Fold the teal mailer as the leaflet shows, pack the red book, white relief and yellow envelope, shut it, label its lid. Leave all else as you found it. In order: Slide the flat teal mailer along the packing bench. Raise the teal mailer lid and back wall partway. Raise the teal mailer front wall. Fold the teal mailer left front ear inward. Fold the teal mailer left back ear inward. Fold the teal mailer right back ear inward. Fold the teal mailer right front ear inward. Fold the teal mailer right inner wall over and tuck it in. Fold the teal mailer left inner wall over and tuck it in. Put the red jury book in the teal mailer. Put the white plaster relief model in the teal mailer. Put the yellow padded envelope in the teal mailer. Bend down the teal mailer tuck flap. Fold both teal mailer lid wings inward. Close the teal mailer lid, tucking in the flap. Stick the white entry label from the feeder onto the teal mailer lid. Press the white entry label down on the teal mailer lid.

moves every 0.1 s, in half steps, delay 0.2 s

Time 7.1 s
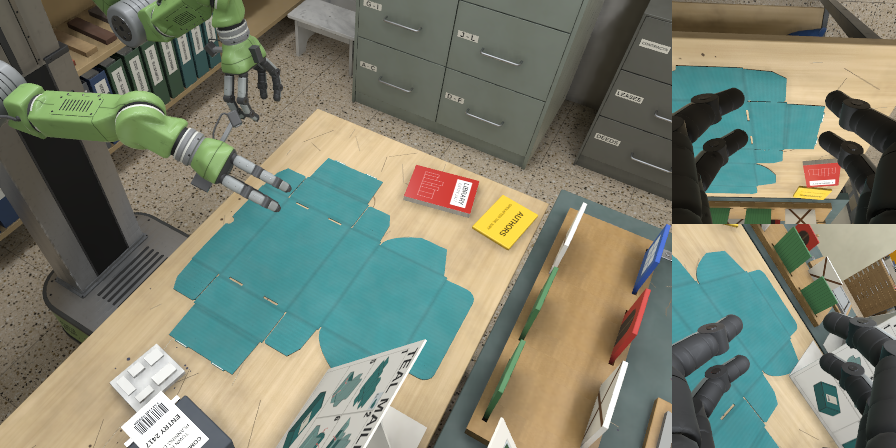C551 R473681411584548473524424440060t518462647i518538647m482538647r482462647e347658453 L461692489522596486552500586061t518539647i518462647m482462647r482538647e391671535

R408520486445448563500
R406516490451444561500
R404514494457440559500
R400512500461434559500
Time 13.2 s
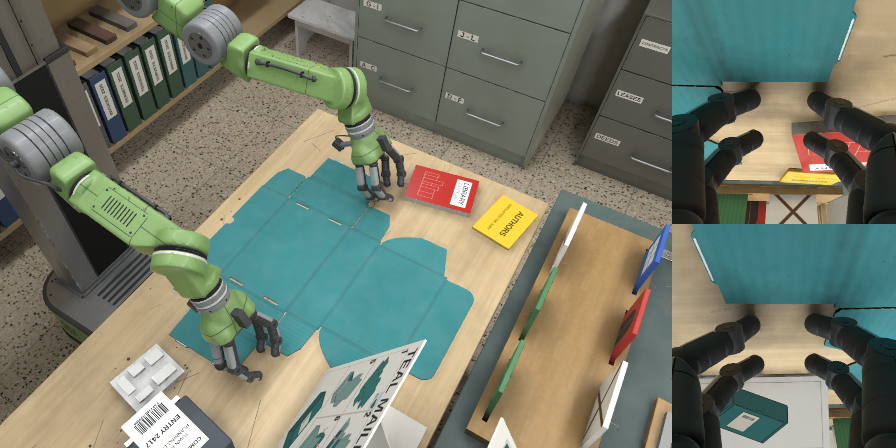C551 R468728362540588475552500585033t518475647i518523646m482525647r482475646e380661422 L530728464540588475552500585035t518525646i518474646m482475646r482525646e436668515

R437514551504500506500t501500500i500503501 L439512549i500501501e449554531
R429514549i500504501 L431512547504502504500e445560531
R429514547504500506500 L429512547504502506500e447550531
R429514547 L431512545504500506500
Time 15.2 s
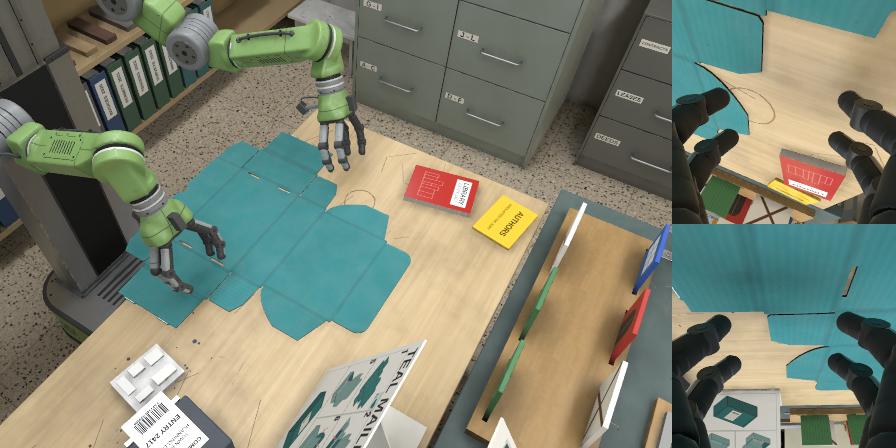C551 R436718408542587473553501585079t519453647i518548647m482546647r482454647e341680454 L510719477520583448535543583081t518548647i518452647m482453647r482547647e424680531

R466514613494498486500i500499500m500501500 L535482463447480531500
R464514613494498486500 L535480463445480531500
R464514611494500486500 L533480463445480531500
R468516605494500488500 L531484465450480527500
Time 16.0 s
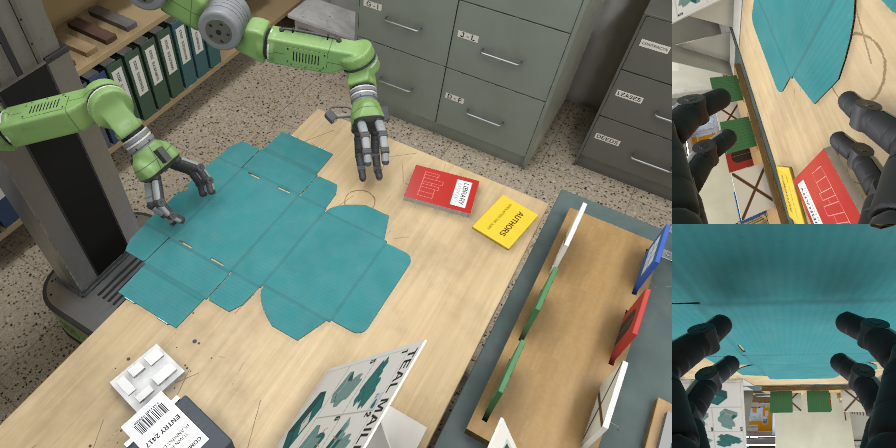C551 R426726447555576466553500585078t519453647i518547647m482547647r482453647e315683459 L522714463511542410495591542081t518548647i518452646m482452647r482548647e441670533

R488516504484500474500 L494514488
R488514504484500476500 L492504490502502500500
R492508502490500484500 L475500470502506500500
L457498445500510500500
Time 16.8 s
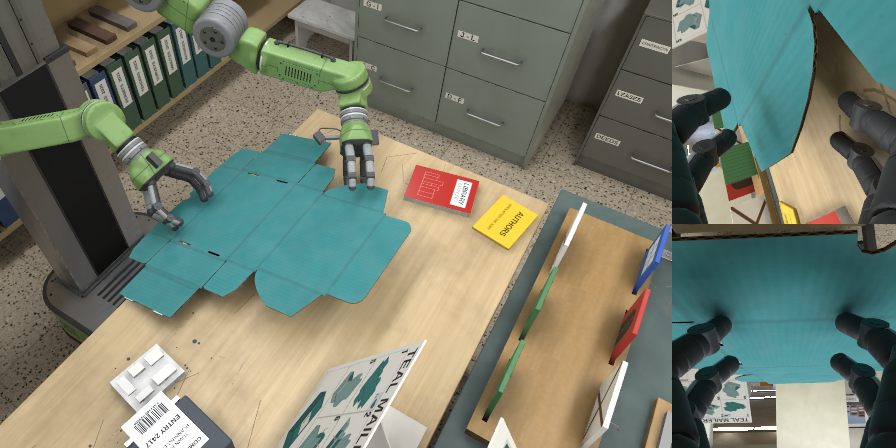C551 R424729448568560458553499585078t518453647i518547646m482547647r482453647e307686455 L512718447505543410498590543079t518548647i518452646m482453647r482547647e437672526

R532472481504500508500 L498504502t500489500i500512500m500512500r500488500
R555470467496500492500 L500502506t500502500i500512500m500512500r500488500
R575482455492500488500i500499500 L498502506t500499499i500503499m500503499r500497499
R579500449494500490500 L496504504t500491498i500511497m500511497r500489497
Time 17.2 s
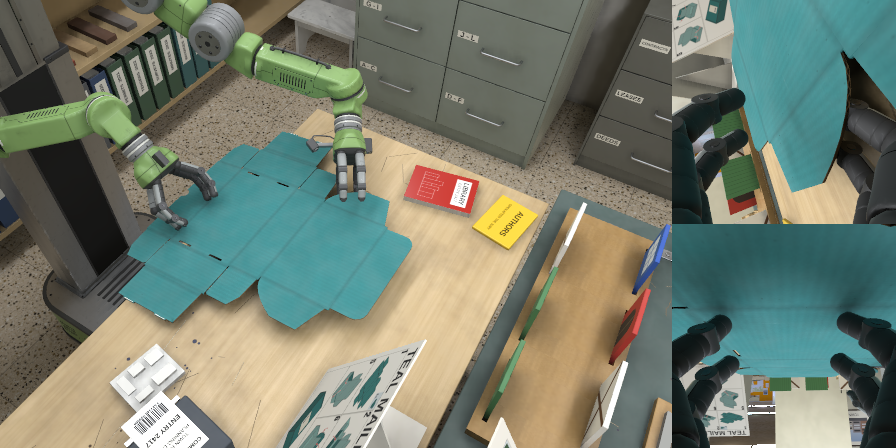C551 R431724444565564460553500585079t518453647i518548646m482547647r482453647e313686458 L510719446504543410498590543055t518537647i518466647m482466647r482534647e436672525

R553520465 L496504502t500479495i500522493m500522493r500478493
R520532486 L498504502t500478494i500528490m500528490r500472490
R498528498 L498502504t500487496i500517494m500517494r500483494
L498500504t500507504i500484506m500485506r500516506
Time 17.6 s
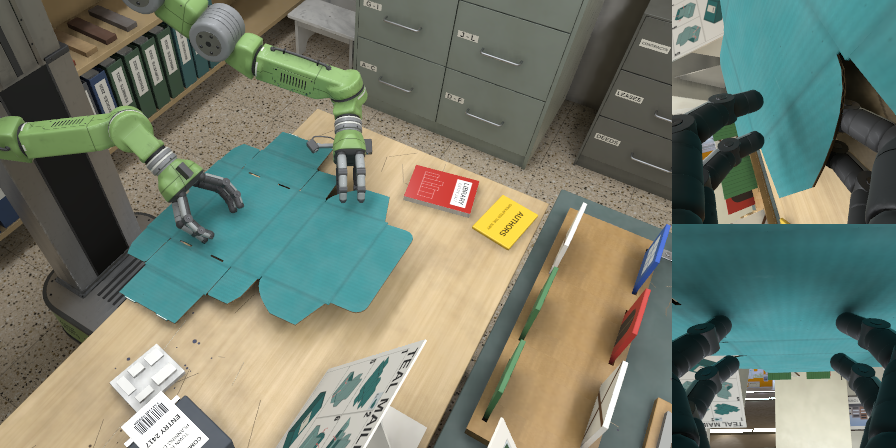C551 R443726437568560458553499585078t518452647i518547646m482547647r482453647e323688460 L510721446504543410498590543020t518522643i518487640m482486641r482513641e436672526

Ri500501501 L500502502t500510505m500479508r500523509
L500504502t500509504r500520506
L498504502t500503501i500493502m500493501r500507501
L494500504500504496500t501502500i500496500m500498499r500502499
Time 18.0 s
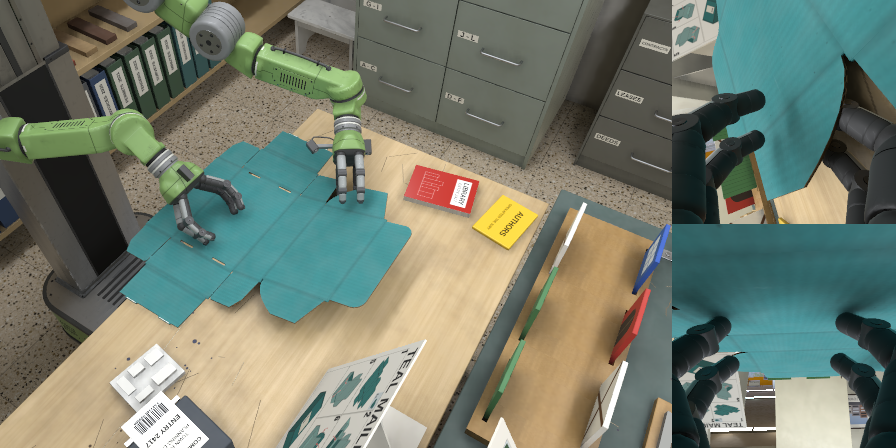C551 R443726437568560458553499585078t518453647i518547646m482547647r482453647e323688460 L510721447504542409498591542044t518533648i518473646m482470647r482529647e437672526

Rt502501500 L482482504502518472500i500497500m500500499
Ri500501501 L470462507503534446500t501499499r500501500
L458450511503542434500t500497499
L454448515503542432500t500495499
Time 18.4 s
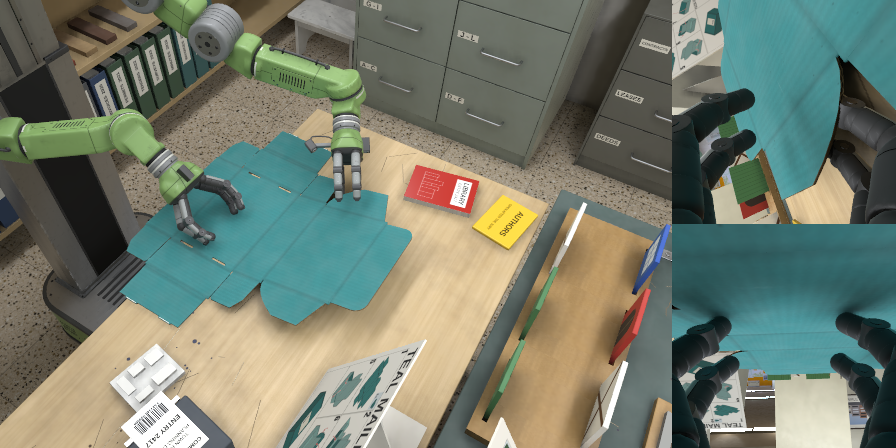C551 R443726437569560458552499585078t518453646i518547646m482547647r482453647e323688460 L507718448501542409521588542052t519537648i518469646m482469647r482531646e434675527

Ri500501502 L450454517501542432500t499497499i500501500m500502500r500498500
L448458521499544432500t500492498i500508499m500509498r500491498
L448462527499546432500t500488497i500515497m500515496r500484496
Ri500501501 L449470531501546432500t500487497i500515496m500515496r500483496
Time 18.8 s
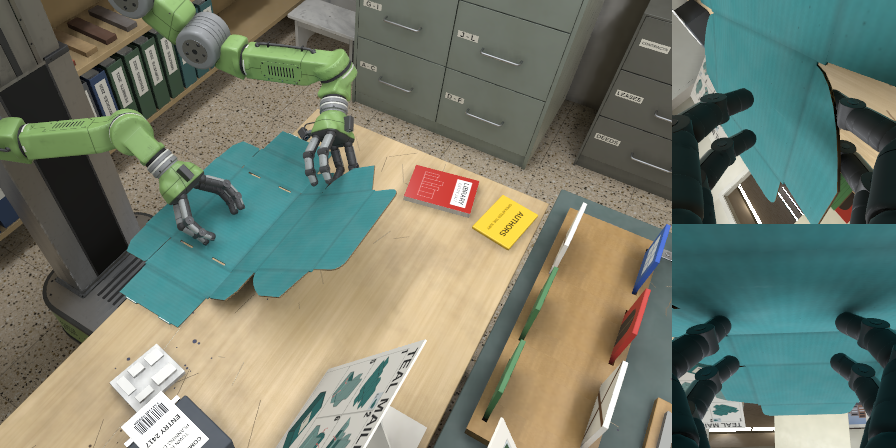C551 R443726437569560459552499585078t518453646i518547647m482547647r482453647e323688460 L497709452496544410572564528048t519535647i518471646m482471646r482531646e426681530

L445480535501546434500i500510498m500509498r500489498
L441486539499548436500t500495500i500503501m500503501r500496501
Rt502502500 L439492543499550436500t500498501i500499502m500499502r500500502
Ri500502500 L437498547499550436500i500497502m500498502
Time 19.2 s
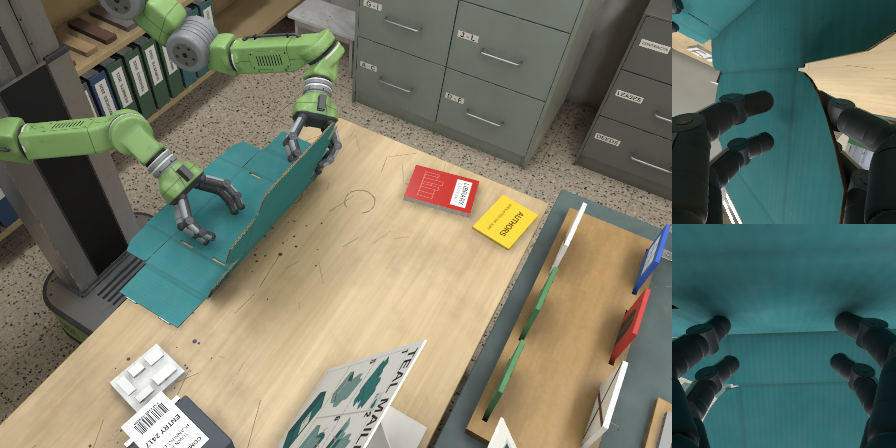C551 R443726437569560459552499585078t518453646i518546647m482547647r482453647e322688460 L485704460489548413598521499024t519525645i518485644m482485643r482518644e419686534

L437506551501548440500
L437516551505546446500m500498501
L441524547507542454500t500499500i500498501r500499500
L447530543507538460500m500498501
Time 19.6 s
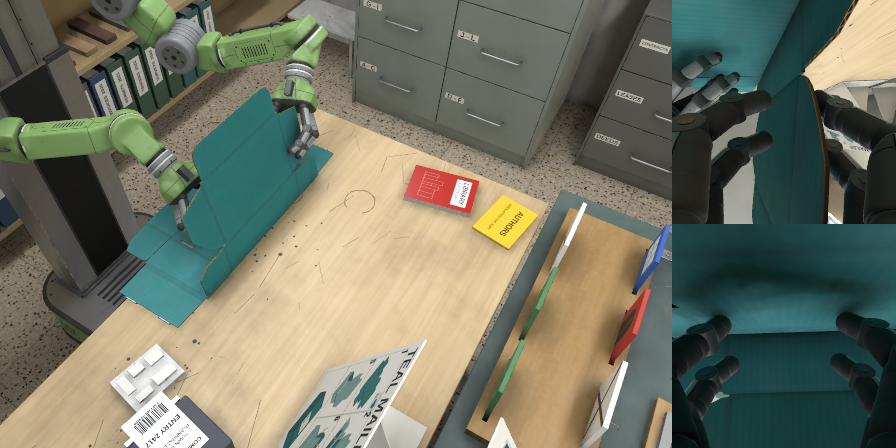C551 R443726437569560458552499585078t519453646i518547647m482547647r482453647e323688460 L472706470483555418591478465027t519525646i518482645m482483645r482520646e410690537

L455536539505534464500m500498501
L461536533505528470500t500499500i500499500r500499500
Rt501501501 L474524520504518484500i500499500
L494504504502504498500m500499500r500500499
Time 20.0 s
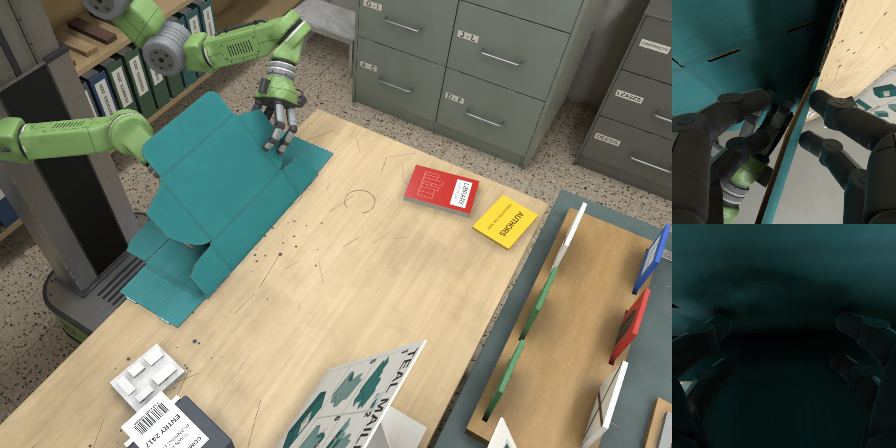C551 R443726437569560458552499585078t519453646i518547647m482547647r482453647e323688460 L462713479480564425571457444029t519526647i518481646m482481646r482521647e402693540

L526476476496482520500i500499500
L553454451495462542500
R496520500500500502500 L575454435493450560500t500499500i500494501m500494501r500505501
R496520498502500506500 L583466431491444570500t500506500i500489500m500489500r500511501
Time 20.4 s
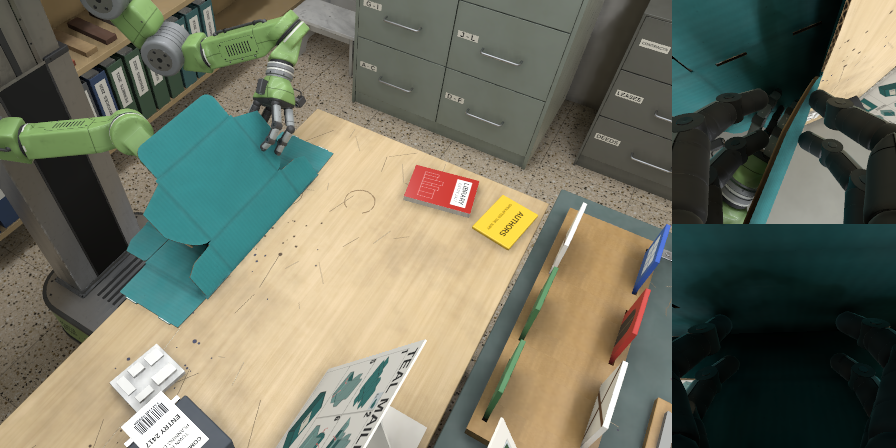C551 R443726437569559458553500585078t518453647i518547647m482547647r482453647e323688460 L466709475480560423581465452030t519525647i518480646m482480646r482520646e406691538

R500520496512500522500i500501500 L585482433495438576500t500507500i500490500
R506522492523500540500 L585494445499436578500t500502500i500498500m500498500r500502500
R508522492529500550500t502501500 L592504494501446566500t500504500i500496500m500496500r500504500
R508524492531500551500 L593508546503462548500t500508500i500491500m500491500r500509500
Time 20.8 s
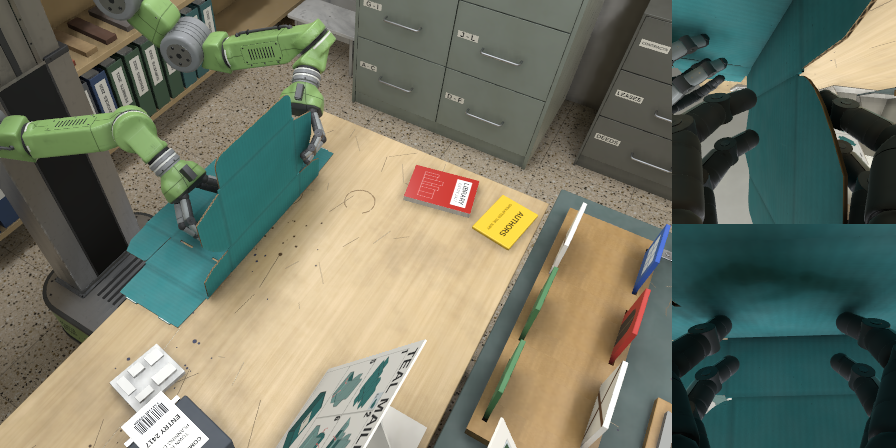C551 R444727436560571463553500585078t518453647i518547646m482547647r482453647e329686460 L483704461486549414599514491045t519531647i518471646m482471647r482530647e419685534

R506526492531500551500 L569506577510482522500t500513500i500485500m500485500r500515500
R506526494531500549500i500500501 L529504578518502496500t500514500i500484500m500484500r500516500
R504526492531500549500t501501500 L475500558527524468500
R504524492529500548500t501502500 L433498541535542449500
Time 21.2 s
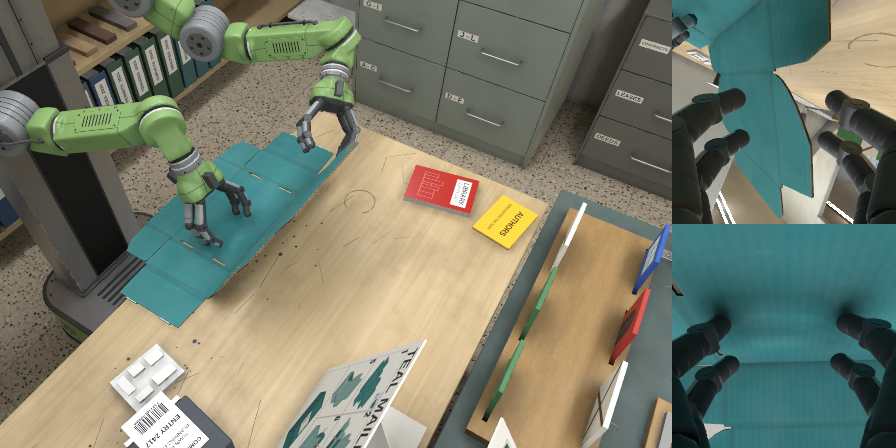C551 R446728435530593481552500585079t519452647i518547646m482547647r482453647e351678457 L497706474489552415594532507069t519543647i518458647m482458647r482542647e428680537

R500508492523502536500 L413498531539550441500
R498494494514502524500 L408500530539552439500
R508494494506500514500 L398504524539546437500
R516498490504500508500t499500500 L384508520537538435500
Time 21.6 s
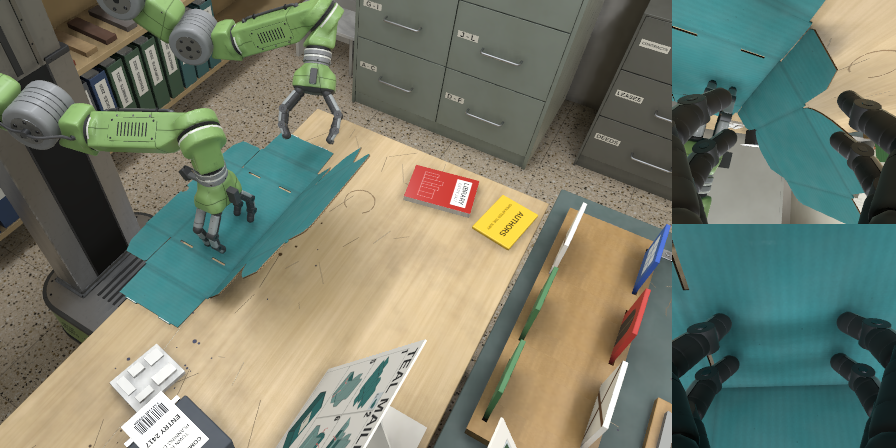C551 R447729434504600498553499585078t520454647i518548647m482547647r482453647e368668451 L483707482491576435598495480080t519548647i518452647m482453647r482548647e416685537

R510516492t499499500i500499500 L372514508531524439500
R502526496t499499500 L366520496525510444500
R496526500 L366526486519498446500
Re500508500 L374528482513490448500e352524599
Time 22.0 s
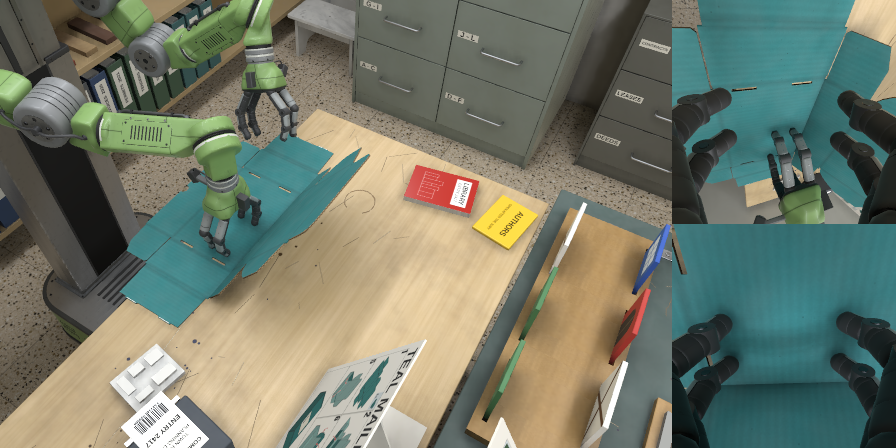C551 R449729432501600500552499585078t519453647i518547646m482547647r482453646e374666449 L458710485518587454583461459080t519548647i518452647m482453647r482548647e387695540

L392526482509490454500
L404524486507490460500
L426516489505494466500e504474604
Re500512502 L460510493
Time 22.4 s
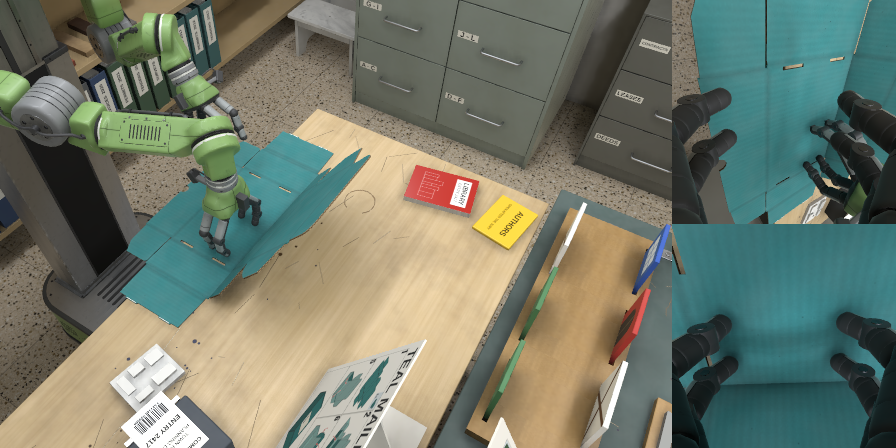C551 R449730432501600500552499585078t519453647i518547646m482547647r482453646e374666449 L435714482550579464568438461080t519548647i518452647m482452647r482548647e365697563

Rt499500500m500501500r500501501 L490504496500500494500
Rt499500500
hold
Rm500502500r500501502 L504510498
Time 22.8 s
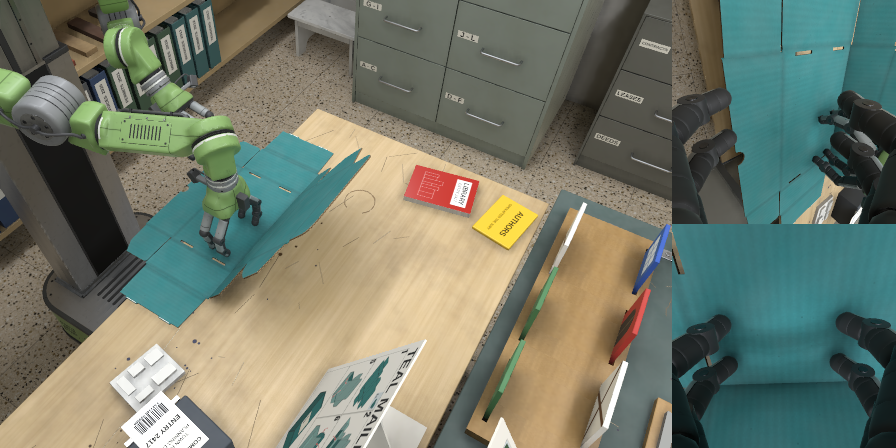C551 R449730432501600500553499585078t518453647i518547646m482546646r482452646e374666449 L430715482557574465563433461080t519548647i518452647m482452647r482548647e367694571

L504530498
L506548498
L506556498
Rr500502501 L514548494
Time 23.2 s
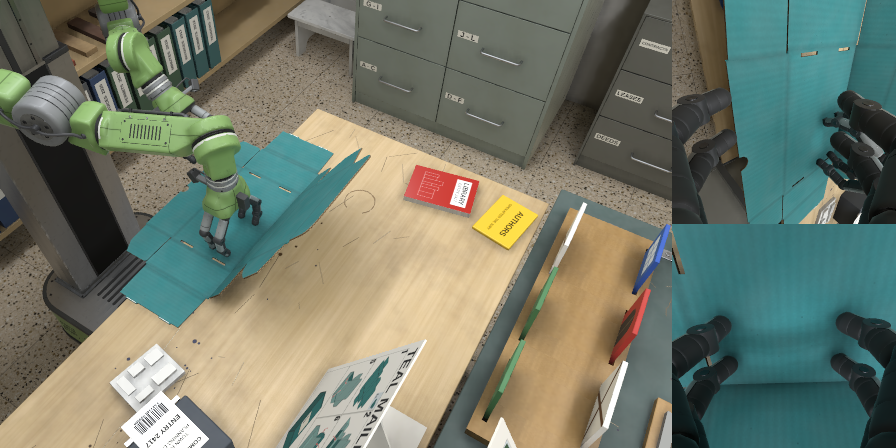C551 R449729433501600499552500585078t518453647i518547646m482547646r482452646e374666449 L430721482557574465563433461080t519548647i518452647m482452647r482548647e366694572

Rt501500500m500499500 L530528481
L542498473504498506500
Ri500500502 L538466475512498520500
L534444475519500532500
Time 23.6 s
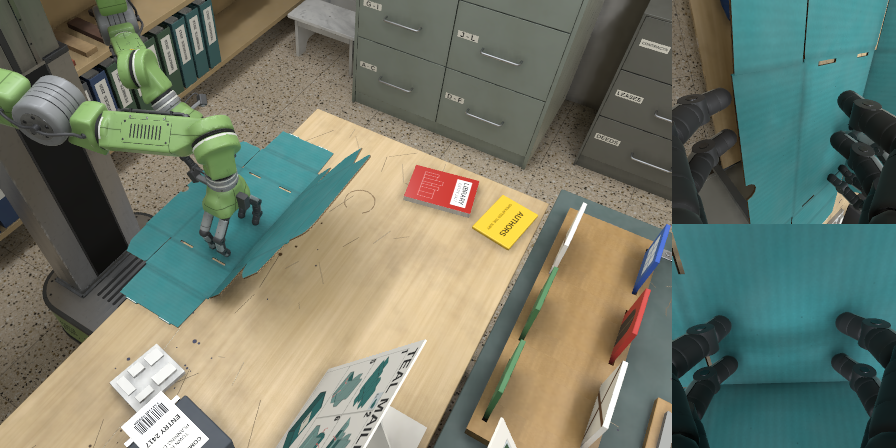C551 R449729433501600499552500585078t519453647i518547646m482547646r482452646e374666449 L435727479556575466564434461080t519548647i518452647m482452647r482548647e366696567

L540440471521500536500
L551448465523500536500i500504500m500504500
L559462461523500534500i500505500m500505500
Rr500503502 L565474459519500530500i500506501m500506501
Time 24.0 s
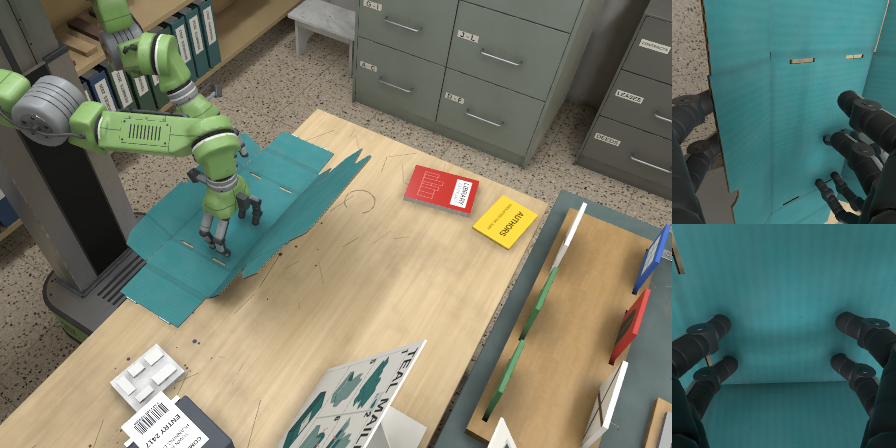C551 R450729432502600500553499585078t519453647i518547647m482547646r482452646e374666449 L442717475537590478577457453084t519548647i518448646m482448646r482548647e379697542

L565486459512500524500i500507501m500507501
R494526500500498504500 L565500461508500516500i500508501m500508501
L561516463506500510500i500508500m500509500
Rr500502501 L555530465504500504500i500508500m500509500
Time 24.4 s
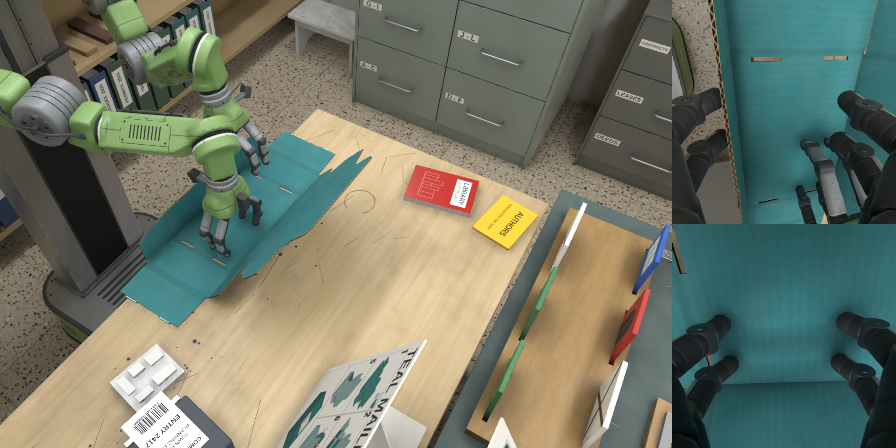C551 R450729432501600500553500585079t519453647i518547647m482547646r482453647e374665449 L455715467520597487583476449083t519548647i518449647m482449647r482548647e396690524

L547544469i500508500
L536544477m500508500
L520532488i500509501
Ri500499500 L504520498498498498500i500515502m500516502
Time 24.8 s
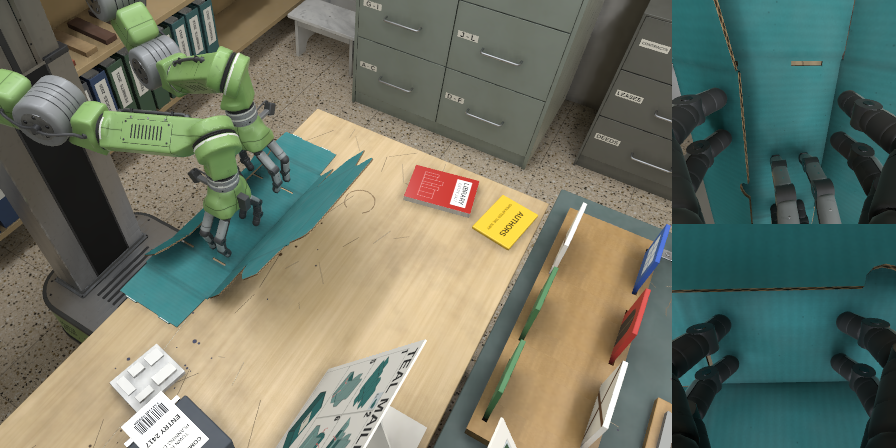C551 R450729432502600500553500585079t519453647i518548647m482547646r482453647e374665449 L464720462517598490583480448087t519548647i518445645m482444645r482548647e404687518

Ri500498500 L482494512i500517502m500518502
Rr500502500 L462474523496498492500i500516502m500518501
L447470531494500488500i500512501m500514500
Ri500497501r500502501 L437482537492500488500t500499500i500501500m500501500r500496500
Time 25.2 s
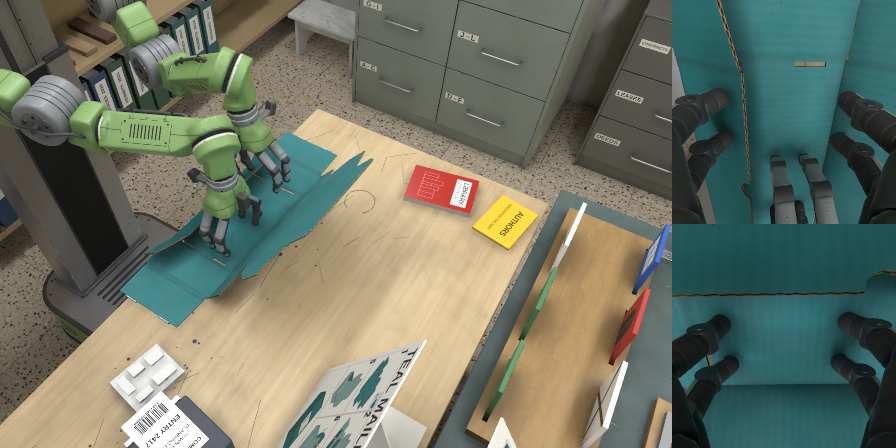C551 R450729432501600499553500585080t519453647i518548646m482547646r482453647e374665449 L461718464517598490584480449075t519548647i518457647m482456647r482548647e401688520

L437506541490500484500t500493500i500494499m500494500r500490500
Rm500501500 L451522543488500482500t500489500m500492500r500488500
L479524548490502490500t500489500i500495500m500494500r500488500
Ri500496501 L505520550494502500500t500489500r500495500
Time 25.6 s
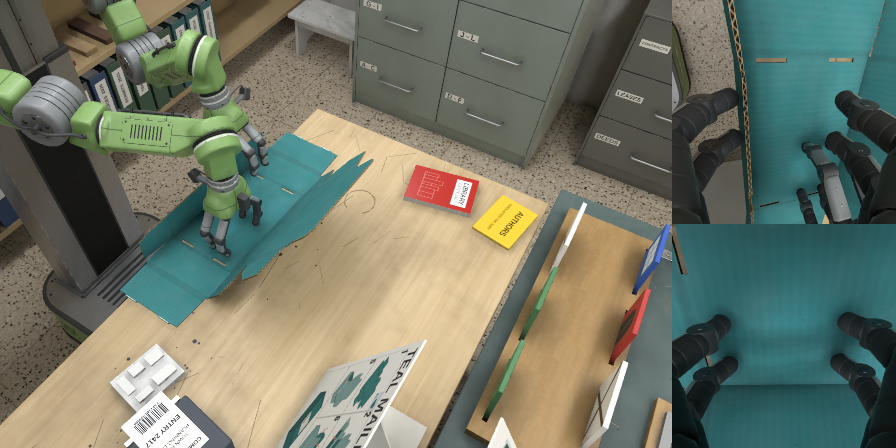C551 R450730432501600500553500585080t519453647i518548646m482547646r482453646e374665449 L449717472528595483581467451070t519542647i518456647m482455647r482540647e387694533

L519518550496502506500t500495500r500495500
Rm500501501 L521516550496502508500i500503500m500503500
Re498506500 L521516550496502508500t500492498i500515499m500515499r500486497e496508512
Ri500496502r500503502e496516500 L521516550498502508500t500498500i500503500m500503500r500498500e498506506
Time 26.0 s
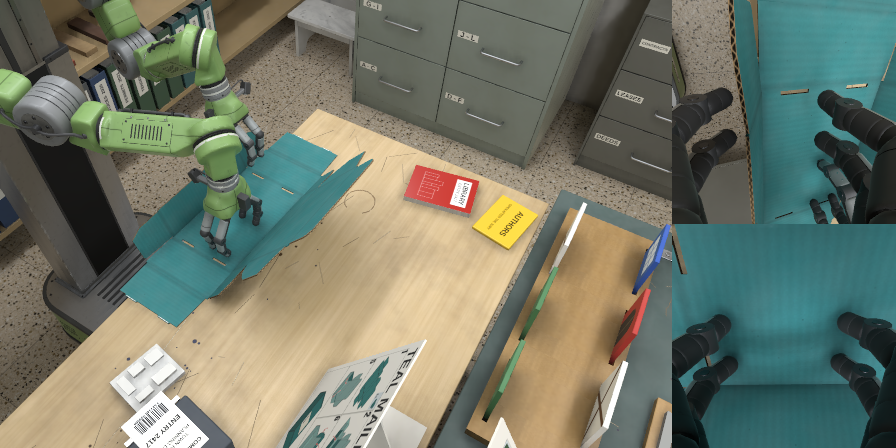C551 R450730432501600500553500585079t519453647i518548646m482547646r482452646e374665449 L451721483525594478581467451063t519533647i518454647m482453647r482533647e383696540

L523516550498502508500i500504500m500505500
L523514550498502508500i500505500m500505500
Ri500495501 L523516550496502508500i500505500m500505500
Rr500503501 L519514540498502506500i500505500m500505500
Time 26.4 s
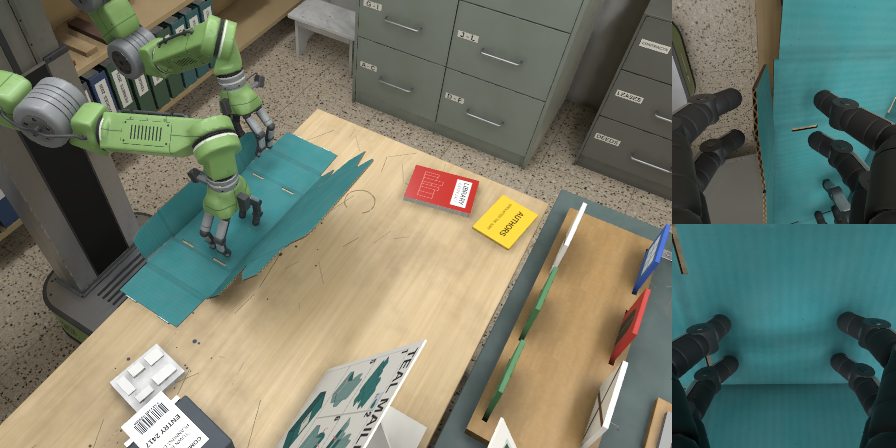C551 R450729432501600500553500585079t519453647i518548647m482547647r482453647e374666449 L456724493519595475582471450053t519530647i518462647m482461647r482530647e383697542

L510508522i500505500m500505500
hold
L500500498500500500500
Rm500500499
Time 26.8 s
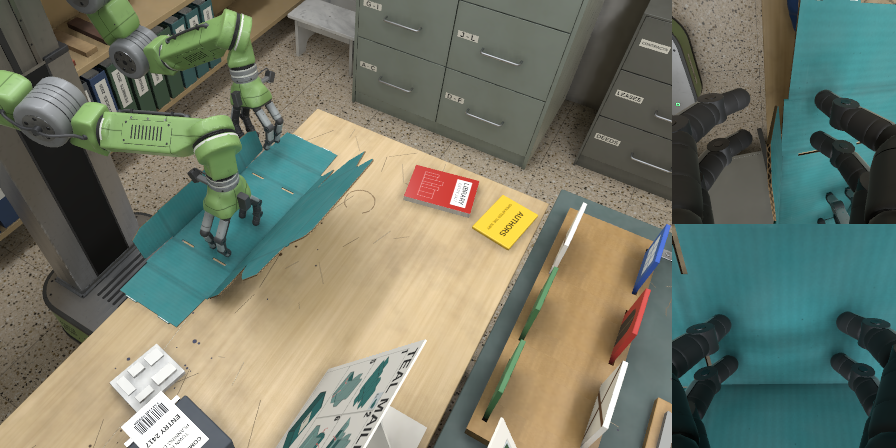C551 R450729432501600500553500585079t519453647i518548647m482547647r482453647e374666449 L458726499516595474582472450046t519530647i518468647m482468647r482531647e383697542

Ri500495501 Lm500501500
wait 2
L504502496
Ri500494500 L504504494
Rr500504500
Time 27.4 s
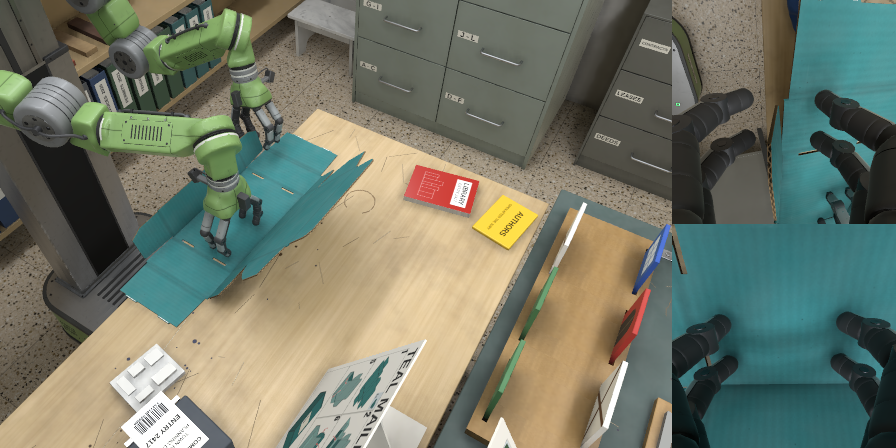C551 R450729432501600500553500585079t519453647i518548647m482547646r482452647e374666449 L458726499516595474582472450046t519530647i518469647m482469647r482531647e383697542

hold
L502500498
Ri500494501r500505501
L512498494500502502500
Rm500500501 L536496483498506506500
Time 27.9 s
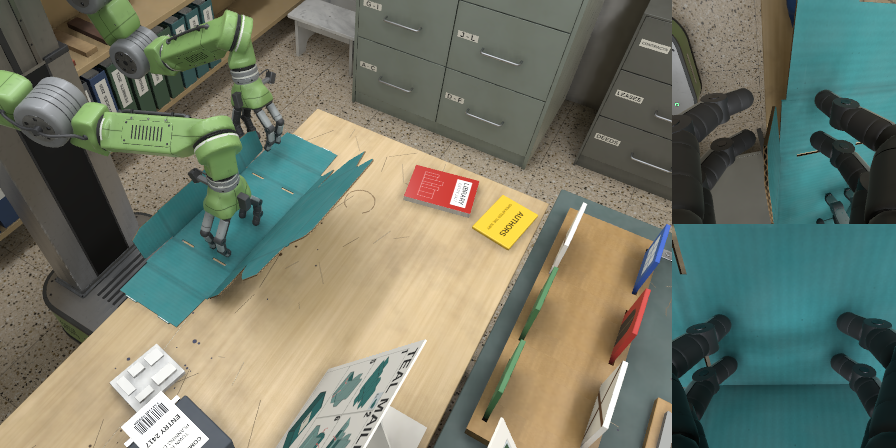C551 R450730432501600500553500585079t519453647i518548646m482547646r482452646e374666449 L459726498516595474582472450046t519530647i518469647m482469647r482531647e384697542

Rt499500500 L554494471496506510500
Ri500493502r500505502 L553490461494506512500
L543488453494504514500
Rr500506502 L531488447494502516500
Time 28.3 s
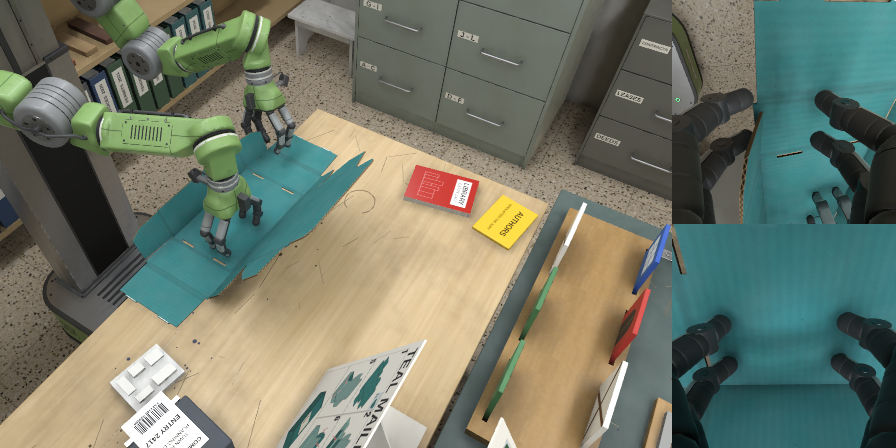C551 R450730432501600500553500585079t518453647i518548646m482547647r482452646e374666449 L467725493509595471581476447046t519530647i518469647m482468647r482531647e395694537

L519490440492502518500m500503500
L507492436490502518500
Rt501500500r500506501 L491496438494502520500m500504500
Ri500493501 L473498442502502520500
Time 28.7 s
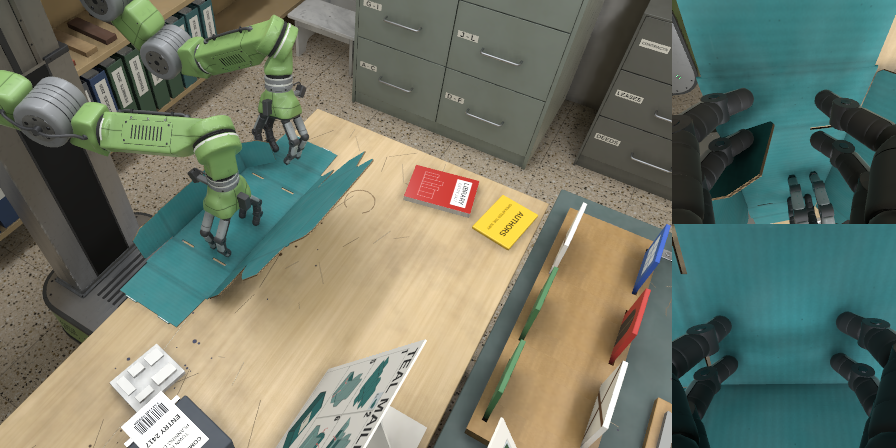C551 R450729432501600500553500585079t518453647i518547647m482547647r482452647e374666449 L471723482496594466583484446046t519530647i518469647m482467647r482531647e407689531

L461502451506500520500m500503499
L451508461506500520500
L446514473506500518500
L442520483506500514500
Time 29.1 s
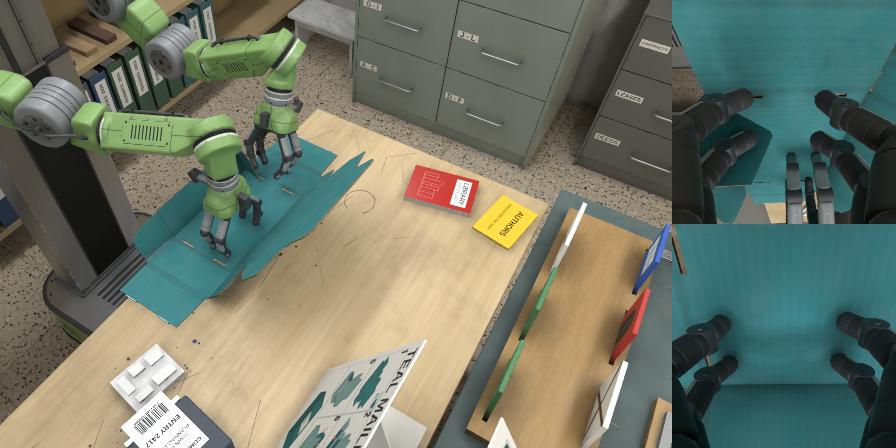C551 R450729432501600500553500585079t519453647i518548647m482547647r482452647e374666449 L463723472482593469584498446046t519530647i518469647m482471646r482531647e410686527

Rr500507501 L452520491504500508500m500499500
Rm500501499 L474512494
L508500506498500498500m500498501
Ri500492500 L546490521496500490500m500497501
